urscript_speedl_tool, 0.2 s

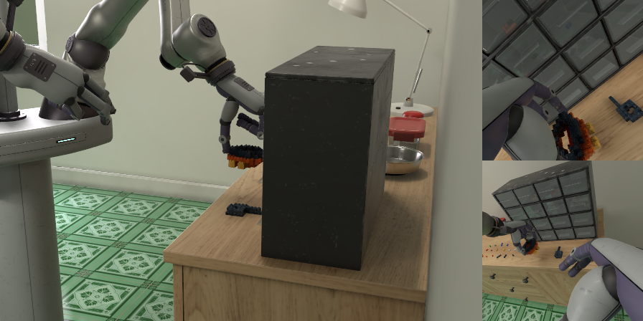R -275 212 1039, 8 65 76, 92 24 -31, 92, tips 17 -3 137, 27 105 138, 5 106 138, -11 31 88. L 17 337 1203, 0 100 4, -94 -1 33, 39, tips 16 -6 137, 26 -93 138, 5 -31 79, -11 -28 70. Camera 435, 0 29 96, 100 -1 0

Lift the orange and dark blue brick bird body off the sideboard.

speedl(in_tool([-0.042, -0.019, 0.001, 0.12, 0.67, -0.31]), a=5) # right
rq_move(33) # right
set_thumb([0.000, 0.000, 0.000]) # right
set_index([0.000, 0.000, 0.000]) # right
set_middle([0.000, 0.000, 0.000]) # right
set_ring([0.000, 0.000, 0.000]) # right
speedl(in_tool([0.157, 0.098, -0.106, -0.03, -0.10, 0.67]), a=5) # left
rq_move(196) # left
set_thumb([0.000, 0.000, 0.000]) # left
set_index([0.000, 0.000, 0.000]) # left
set_middle([0.000, 0.000, 0.000]) # left
set_ring([0.000, 0.000, 0.000]) # left
